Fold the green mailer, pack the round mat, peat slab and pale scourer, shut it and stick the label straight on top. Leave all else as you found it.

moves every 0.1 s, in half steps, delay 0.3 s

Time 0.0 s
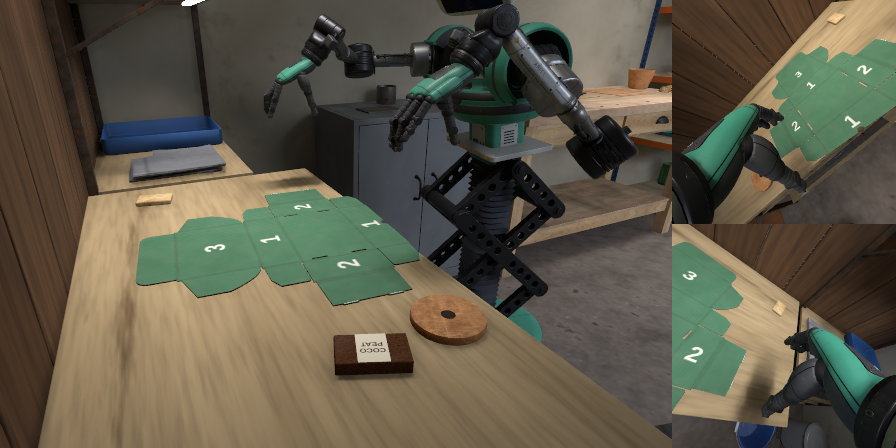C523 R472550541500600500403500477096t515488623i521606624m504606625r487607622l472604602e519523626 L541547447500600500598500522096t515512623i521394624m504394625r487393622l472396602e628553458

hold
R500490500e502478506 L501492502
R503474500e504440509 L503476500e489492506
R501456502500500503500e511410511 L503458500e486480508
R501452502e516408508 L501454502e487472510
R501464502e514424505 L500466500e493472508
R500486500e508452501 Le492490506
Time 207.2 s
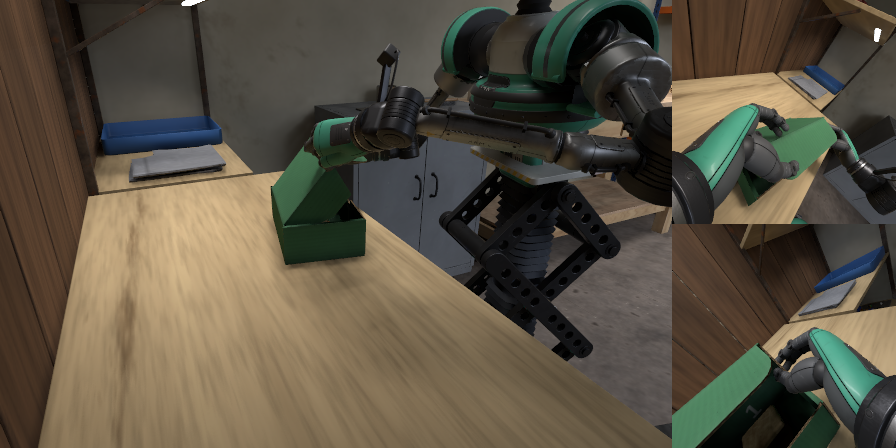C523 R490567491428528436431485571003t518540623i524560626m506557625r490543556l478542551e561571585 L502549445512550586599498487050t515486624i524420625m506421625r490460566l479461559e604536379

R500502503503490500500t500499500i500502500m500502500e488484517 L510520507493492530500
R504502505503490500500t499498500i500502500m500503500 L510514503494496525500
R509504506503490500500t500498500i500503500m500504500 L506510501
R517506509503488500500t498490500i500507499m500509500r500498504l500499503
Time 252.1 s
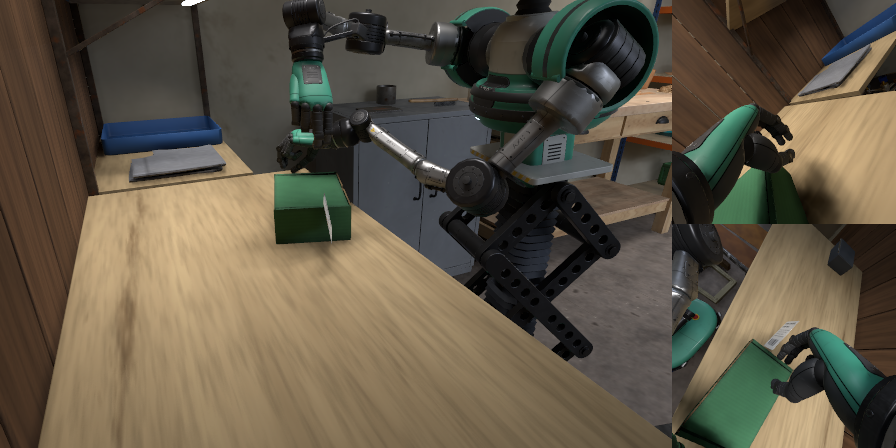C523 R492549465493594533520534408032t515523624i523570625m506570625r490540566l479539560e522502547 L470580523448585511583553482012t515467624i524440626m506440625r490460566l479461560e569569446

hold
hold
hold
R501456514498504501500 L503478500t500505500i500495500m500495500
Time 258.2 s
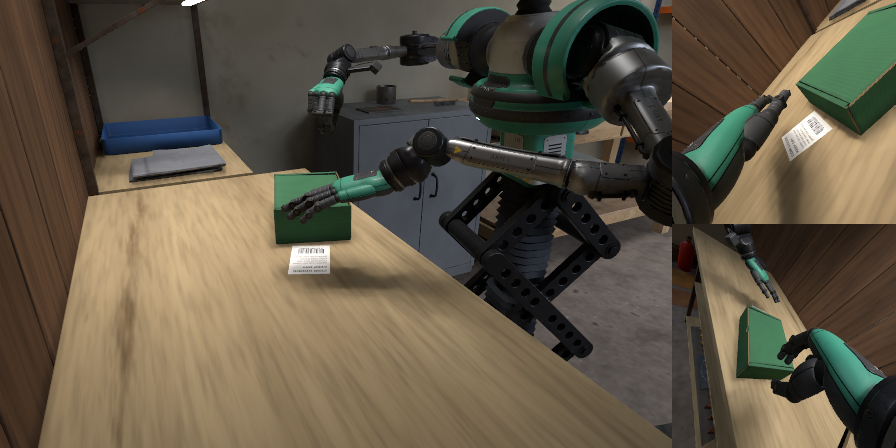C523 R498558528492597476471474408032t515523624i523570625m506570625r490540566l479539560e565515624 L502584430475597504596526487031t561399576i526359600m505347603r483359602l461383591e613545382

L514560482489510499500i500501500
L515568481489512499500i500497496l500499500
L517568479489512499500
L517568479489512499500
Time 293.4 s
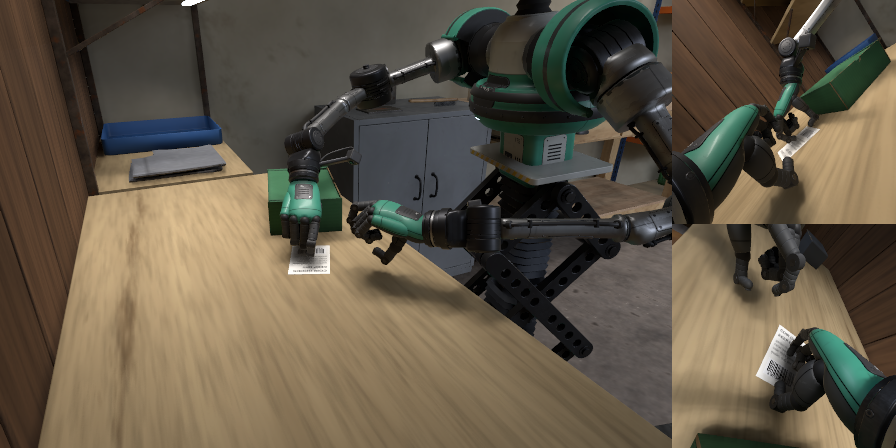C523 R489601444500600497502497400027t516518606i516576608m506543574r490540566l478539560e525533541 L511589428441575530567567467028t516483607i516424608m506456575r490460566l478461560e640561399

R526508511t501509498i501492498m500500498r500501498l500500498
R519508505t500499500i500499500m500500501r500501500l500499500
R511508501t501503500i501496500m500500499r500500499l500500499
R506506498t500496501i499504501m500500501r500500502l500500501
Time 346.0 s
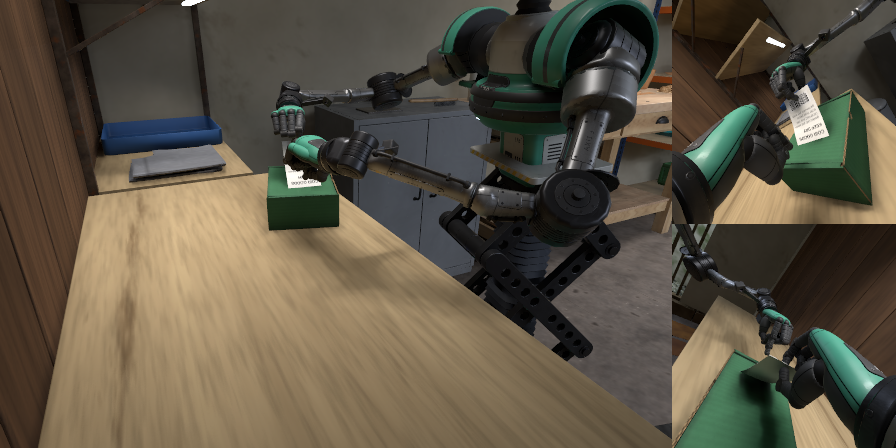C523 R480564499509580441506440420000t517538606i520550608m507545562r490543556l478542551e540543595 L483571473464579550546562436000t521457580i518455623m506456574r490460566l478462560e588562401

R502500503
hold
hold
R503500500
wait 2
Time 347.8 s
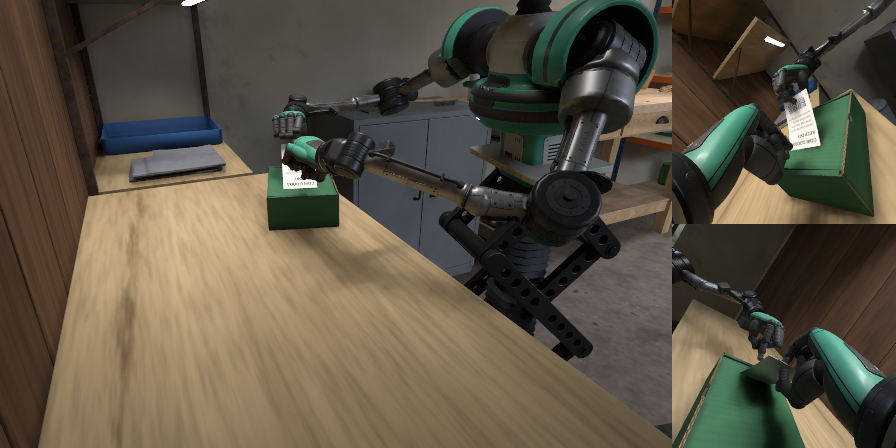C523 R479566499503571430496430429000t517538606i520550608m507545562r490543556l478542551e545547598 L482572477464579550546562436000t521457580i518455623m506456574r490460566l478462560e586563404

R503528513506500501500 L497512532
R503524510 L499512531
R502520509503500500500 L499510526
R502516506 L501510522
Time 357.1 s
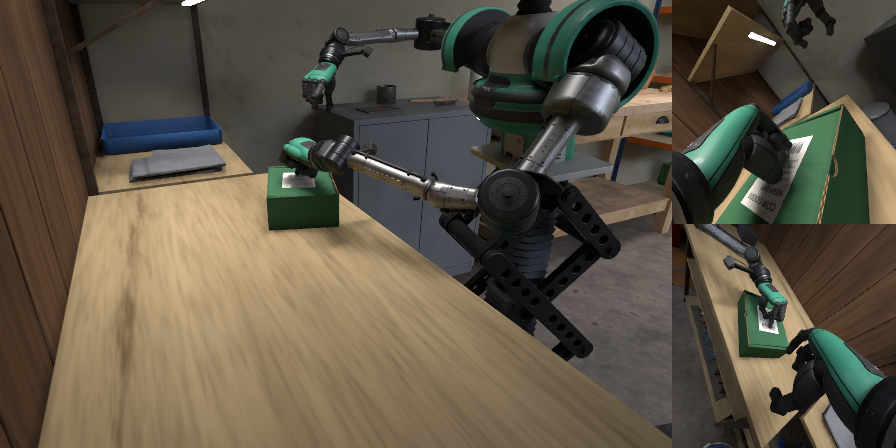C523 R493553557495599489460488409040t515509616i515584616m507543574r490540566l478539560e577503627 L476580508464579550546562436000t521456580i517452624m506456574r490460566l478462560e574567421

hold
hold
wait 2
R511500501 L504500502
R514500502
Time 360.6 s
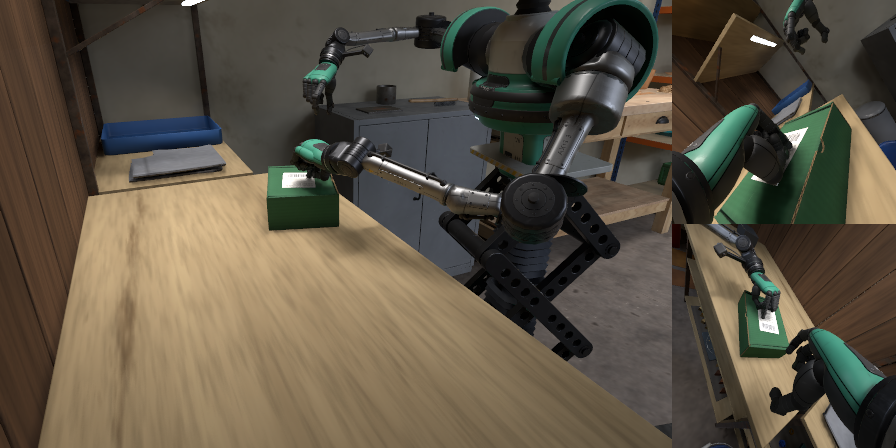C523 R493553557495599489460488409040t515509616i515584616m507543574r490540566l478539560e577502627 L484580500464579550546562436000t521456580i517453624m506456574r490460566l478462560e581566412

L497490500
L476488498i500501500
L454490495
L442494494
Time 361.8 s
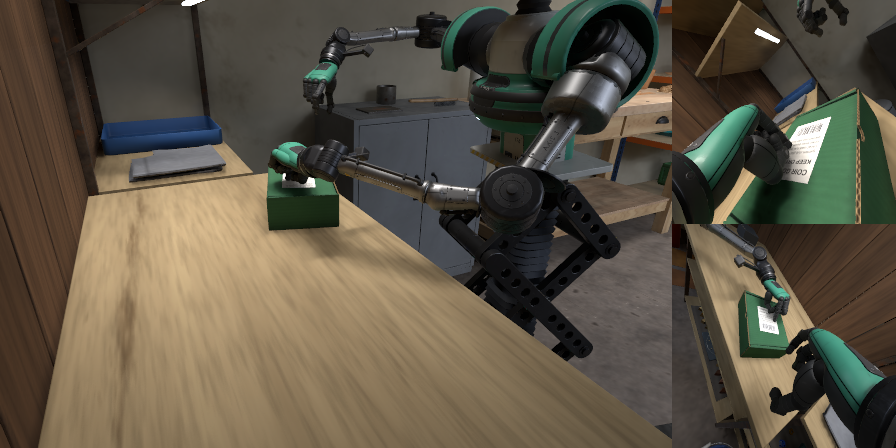C523 R494553557495599489460488409040t515509616i515584616m507543574r490540566l478539560e578501627 L472580498464578551545562436000t521456580i517451625m506456574r490460566l478462560e574565418

L510494434
L512508443
L509518476
L506518498
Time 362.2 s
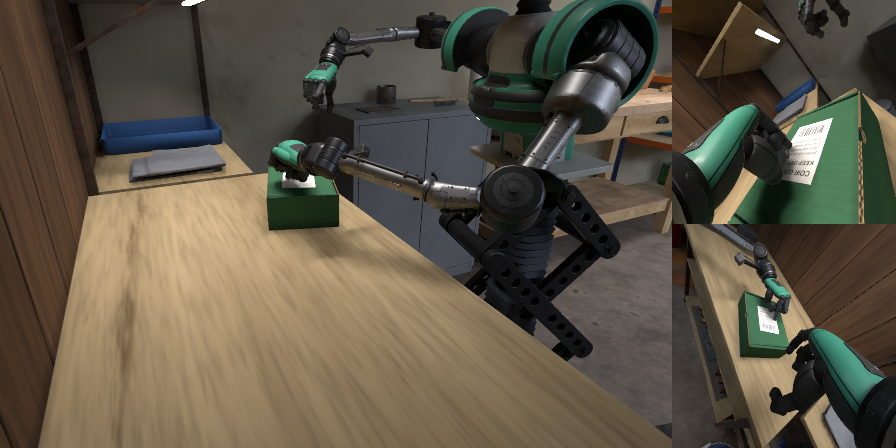C523 R493553557495599489460488409040t515509616i515584616m507543574r490540566l478539560e577502627 L472579496464579550546562436000t521456580i517452625m506456574r490460566l478462560e574564417

L502508503
L501498502
L506488501
L526488505
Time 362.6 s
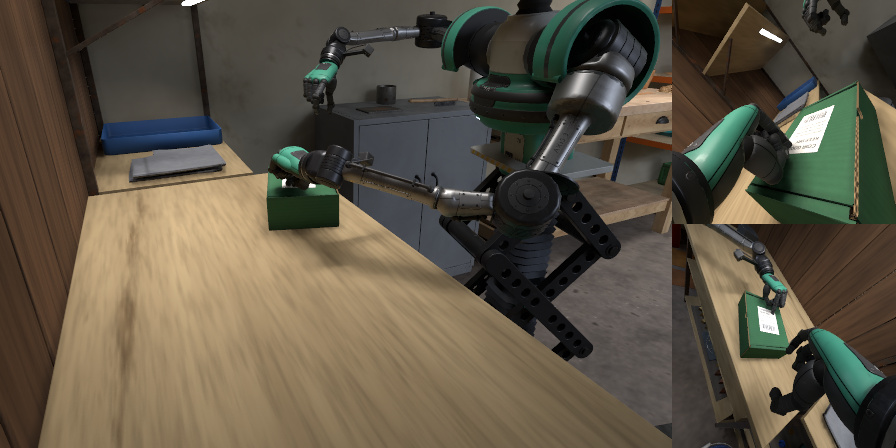C523 R494553557495599489460488409040t515509616i515584616m507543574r490540566l478539560e578502627 L473580488464578551545562436000t521456580i517451625m506456574r490460566l478462560e577565414

L549494508e521500479
L564502509e532504473
L563504507
L542512506
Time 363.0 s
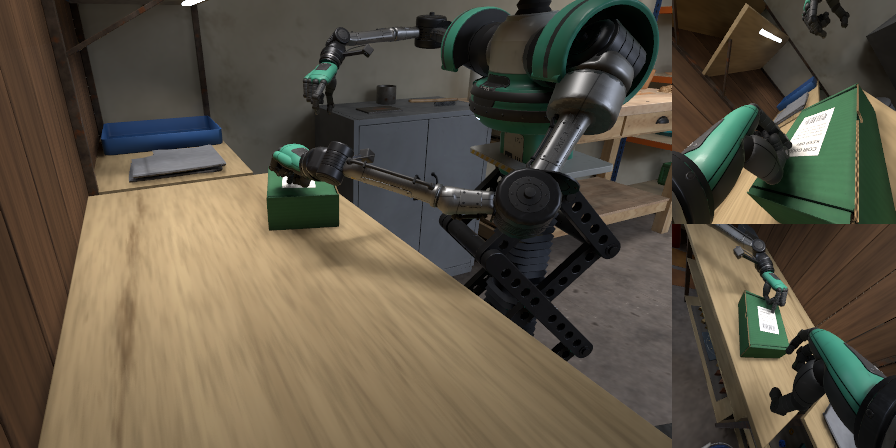C523 R493553557495599489460488409040t515509616i515584616m507543574r490540566l478539560e577502627 L474579488464579550546562436000t521456580i517452625m506456574r490460566l478462560e578564413

L518520504
L503518500
hold
L500500500
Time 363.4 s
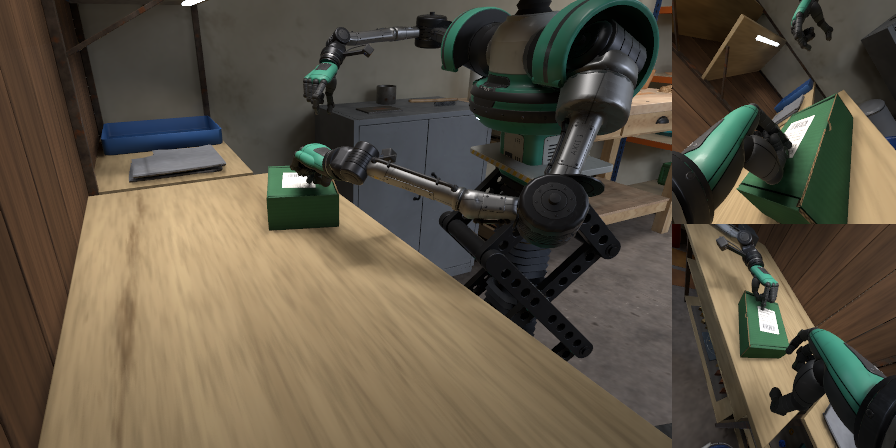C523 R494553557495599489460488409040t515509616i515584616m507543574r490540566l478539560e578502627 L485580490464579550546562436000t521456580i517452625m506456574r490460566l478462560e585565407

L500486500
L500472497
L502462493
L505470494
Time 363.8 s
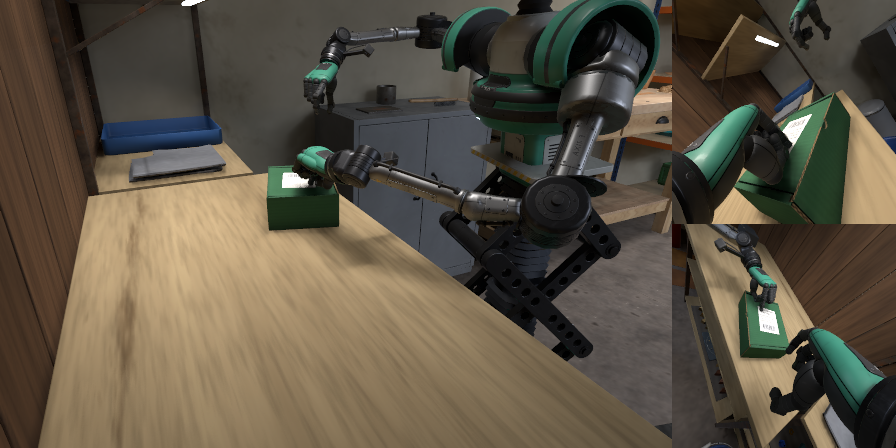C523 R494553557495599489460488409040t515509616i515584616m507543574r490540566l478539560e577502627 L486580490464578550546562436000t521456580i517451625m506456574r490460566l478462560e586566407

hold
hold
hold
hold
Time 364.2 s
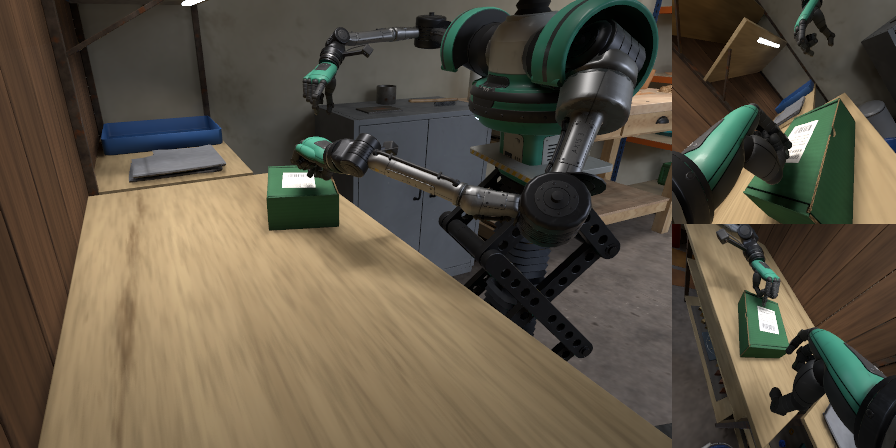C523 R493553557495599489460488409040t515509616i515584616m507543574r490540566l478539560e577502627 L485575489464579550546562436000t521456580i517452625m506456574r490460566l478462560e585564406

hold
L516474475
L531450448498500497500
L542442427494498495500
L546452425490496490500
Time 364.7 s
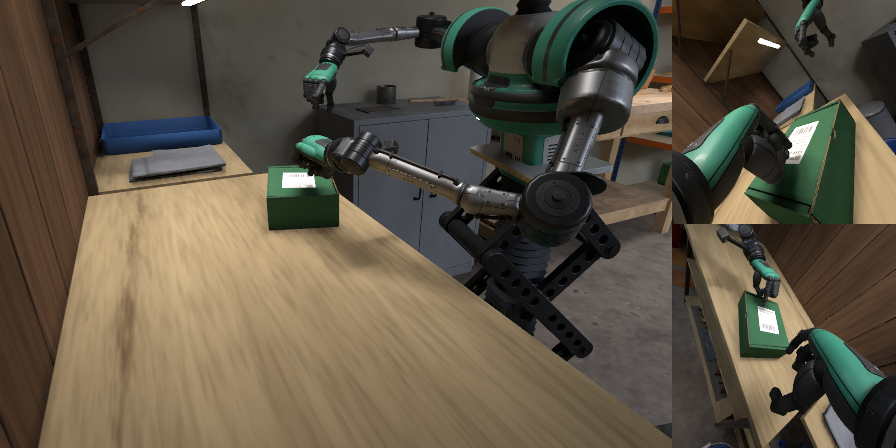C523 R493553557495599489460488409040t515509616i515584616m507543574r490540566l478539560e578502627 L485574489464579550546562436000t521456580i517452625m506456574r490460566l478462560e585564406

L548464421485492487500
L551472418481492485500
L552478417478492481500
L552480417480492480500e535436453
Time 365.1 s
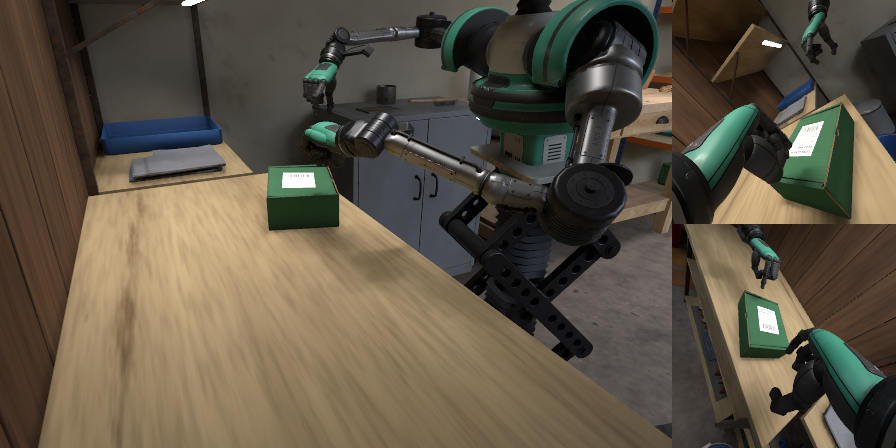C523 R493553557495599489460488409040t515509616i515584616m507543574r490540566l478539560e577502627 L492565476466581547549558435000t521456580i517452625m506456574r490460566l478462560e591557395

L551480415480490480500
L553480414478490481500
L551478415478490481500
L551478415478490481500
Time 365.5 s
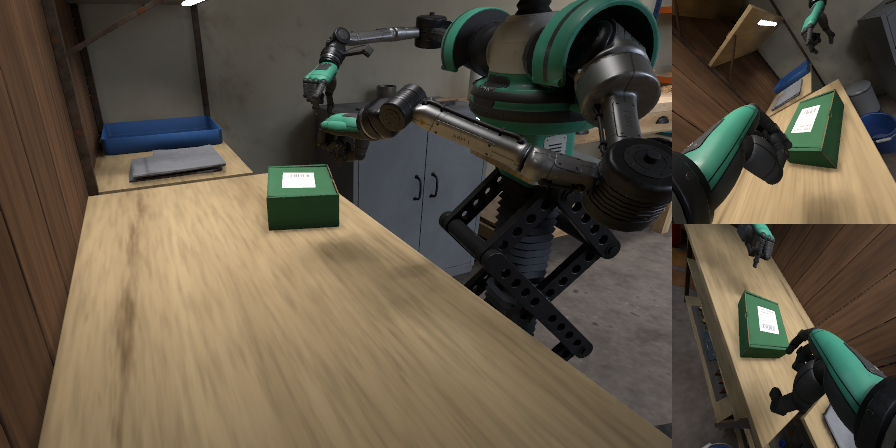C523 R493553557495599489460488409040t515509616i515584616m507543574r490540566l478539560e577502627 L502560460473590533558543431000t521456580i517452625m506456574r490460566l478462560e600545384

L551480415480492480500
L549482420481492482500
L534488446489494489500
hold
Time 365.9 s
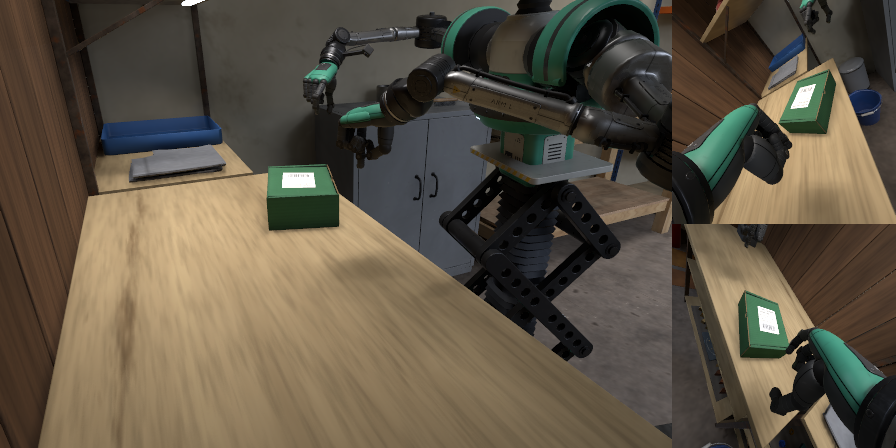C523 R493553557495599489460488409040t515509616i515584616m507543574r490540566l478539560e577502627 L512556442483597518568525431000t521456580i517452625m506456574r490460566l478462560e610530377

L505502496499500498500
hold
hold
hold
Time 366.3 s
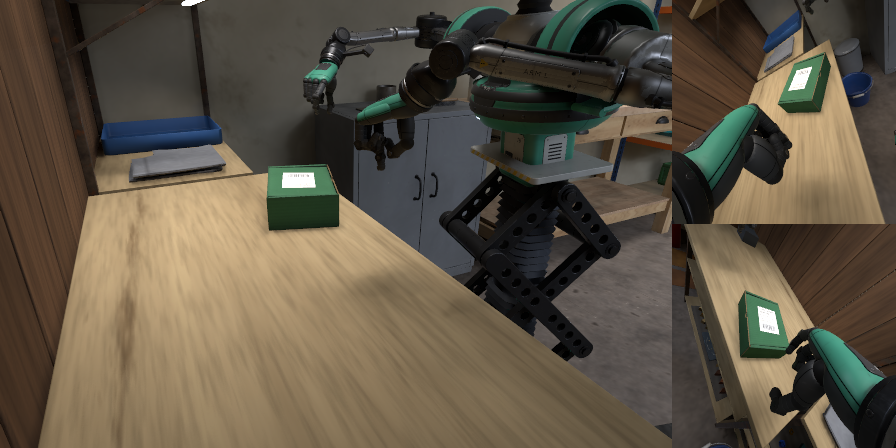C523 R494553557495599489460488409040t515509616i515584616m507543574r490540566l478539560e577502627 L519553431491599509572513432000t521456580i517452625m506456574r490460566l478462560e617520375

hold
hold
L505502496
hold
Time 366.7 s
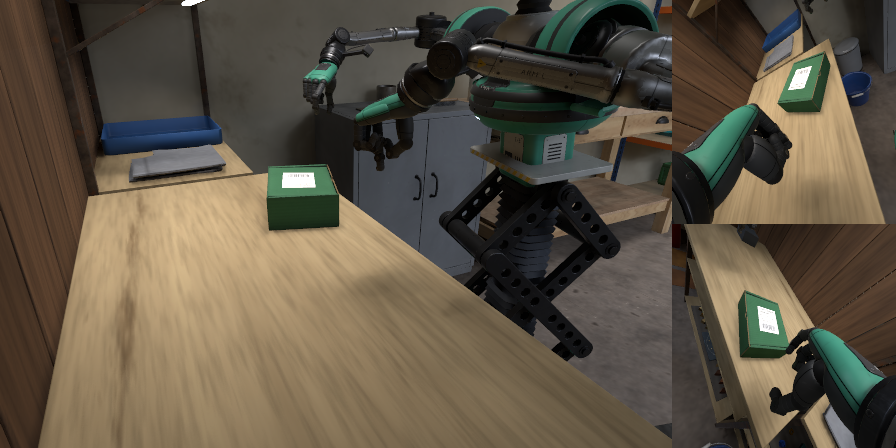C523 R493553557495599489460488409040t515509616i515584616m507543574r490540566l478539560e577502627 L519553431491599509572512432000t521456580i517452625m506456574r490460566l478462560e617521375

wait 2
Lt500500502i500497501
Lt499501515i499483504m500499511r500501505l500500501
Lt497517537i500463504m499489532r499498526l501502514
Lt495545540i502454500m498461546r498472551l499490538
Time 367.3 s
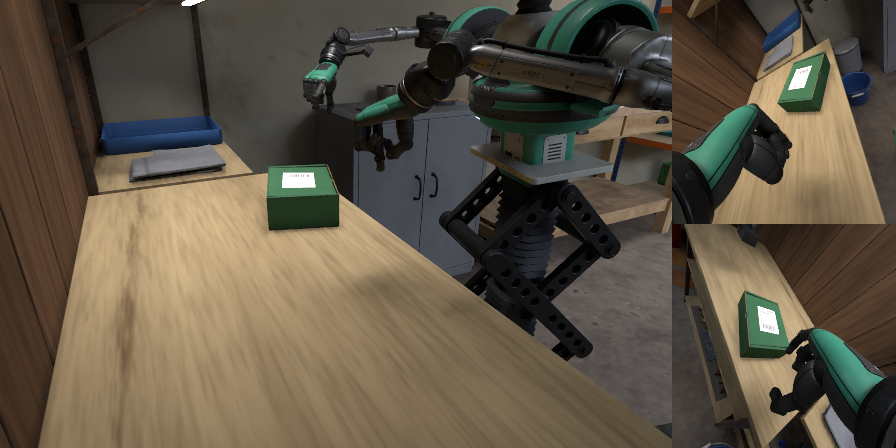C523 R493553557495599489460488409040t515509616i515584616m507543574r490540566l478539560e577502627 L519553431491599509572512432000t521456580i517452625m506456574r490460566l478462560e617521375

Lt496550526i504461496m498441537r498443548l494457546
Lt498537507i504477495m499450517r499443527l493436526
Lt499518498m500478502r499460504l496447503
Lm500491499r500483498l500478495
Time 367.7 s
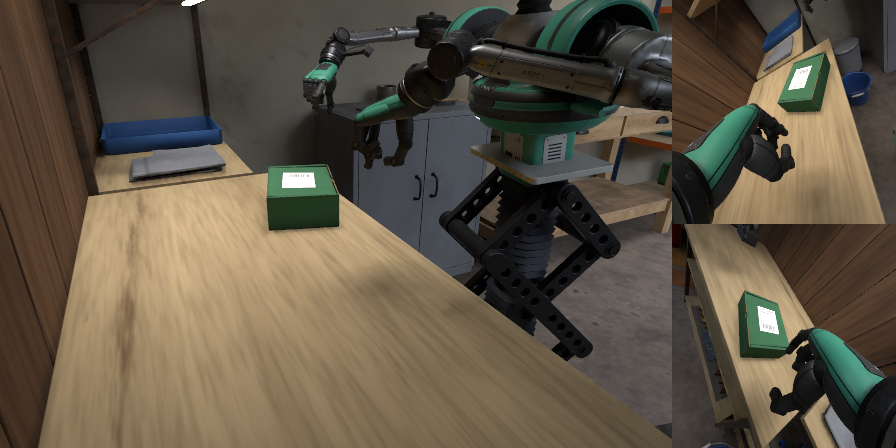C523 R493553557495599489460488409040t515509616i515584616m507543574r490540566l478539560e577502627 L519553431491599509572512432027t518472617i517417629m505444609r489457596l478464578e617521375

Lr500492498l501493497
Ll500496498
Lm500499500
hold
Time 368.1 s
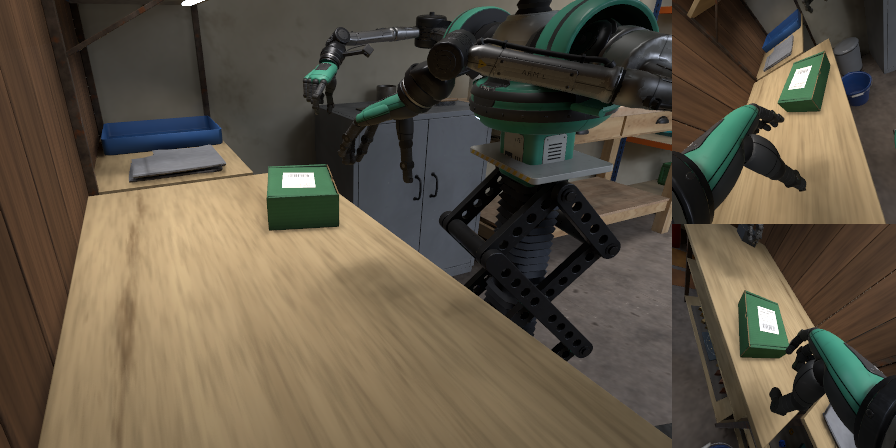C523 R493553557495599489460488409040t515509616i515584616m507543574r490540566l478539560e577502627 L519553431491599509572512432096t515511624i521397625m504397625r488396622l472400604e617521375

hold
hold
hold
hold
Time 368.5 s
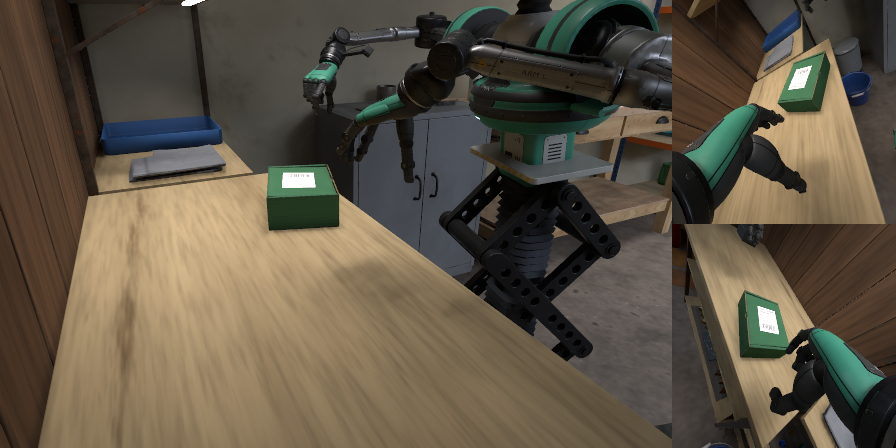C523 R493553557495599489460488409040t515509616i515584616m507543574r490540566l478539560e577502627 L519553431491599509572512432096t515512623i521397625m504393625r488393621l472396602e617521375

hold
hold
hold
hold
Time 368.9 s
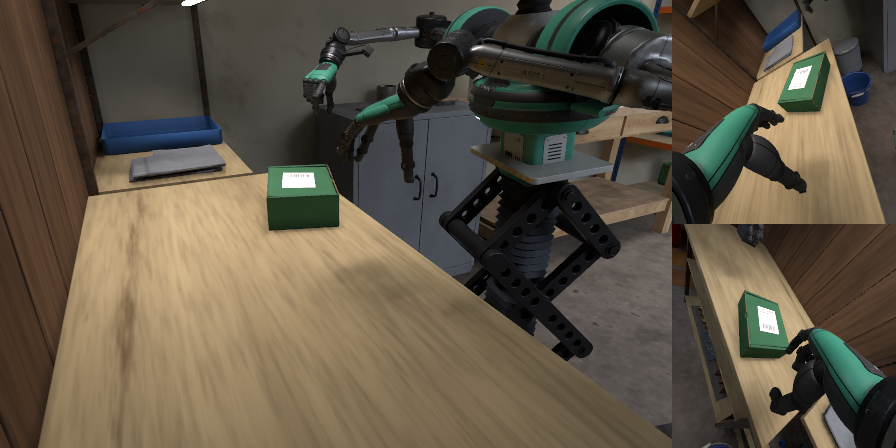C523 R493553557495599489460488409040t515509616i515584616m507543574r490540566l478539560e577502627 L519553431491599509572512432096t515512623i521397625m504393625r488393621l472396602e617521375

done
